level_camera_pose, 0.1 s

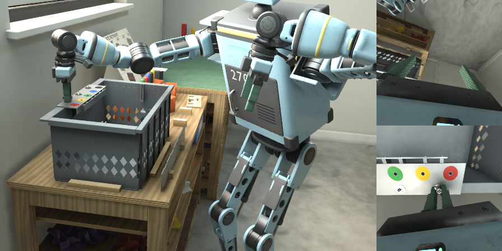R -413 450 1393, 0 100 0, 7 0 -100, 12. L 180 320 1058, -21 98 1, -3 0 -100, 110. Base. Camera 703, 2 36 93, 100 -5 0
R397613598500600500507500400012 L545580515479598501497500400110 B500500500

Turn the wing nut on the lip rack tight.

R397612598500600500455500410006 L545580514
